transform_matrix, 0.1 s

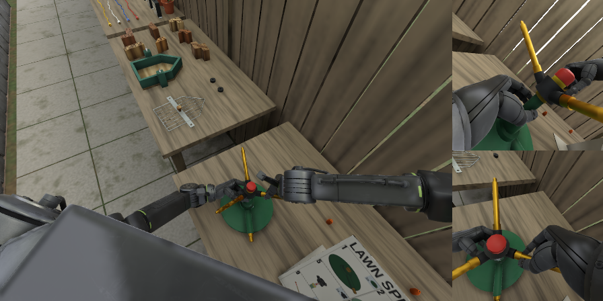R 390 -19 164, -27 29 -92, 93 -16 -33, 2, tips 13 28 105, 13 48 105, 5 37 61, -8 34 54, -18 33 49. L 390 38 99, -19 -98 -4, -98 19 -1, 16, tips 13 -25 104, 20 -53 105, 6 -54 105, -9 -36 47, -18 -35 43. Base. Camera 121 23 769, 52 18 -83, 33 -94 0
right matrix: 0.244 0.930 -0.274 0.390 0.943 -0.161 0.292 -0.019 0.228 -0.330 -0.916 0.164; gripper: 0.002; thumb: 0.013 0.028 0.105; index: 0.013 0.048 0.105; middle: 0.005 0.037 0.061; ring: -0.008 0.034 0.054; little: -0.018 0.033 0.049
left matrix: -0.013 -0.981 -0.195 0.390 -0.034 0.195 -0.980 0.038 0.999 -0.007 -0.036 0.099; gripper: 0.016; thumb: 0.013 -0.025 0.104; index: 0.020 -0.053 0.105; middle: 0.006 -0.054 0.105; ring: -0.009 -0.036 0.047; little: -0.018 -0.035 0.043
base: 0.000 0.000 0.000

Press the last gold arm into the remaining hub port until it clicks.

right matrix: 0.245 0.930 -0.275 0.390 0.943 -0.161 0.292 -0.019 0.227 -0.331 -0.916 0.165; gripper: 0.000; thumb: 0.014 0.041 0.100; index: 0.015 0.037 0.101; middle: 0.005 0.037 0.058; ring: -0.008 0.034 0.052; little: -0.017 0.033 0.048
left matrix: -0.013 -0.981 -0.194 0.390 -0.034 0.194 -0.980 0.039 0.999 -0.007 -0.036 0.099; gripper: 0.001; thumb: 0.015 -0.043 0.098; index: 0.018 -0.042 0.101; middle: 0.005 -0.043 0.100; ring: -0.009 -0.036 0.046
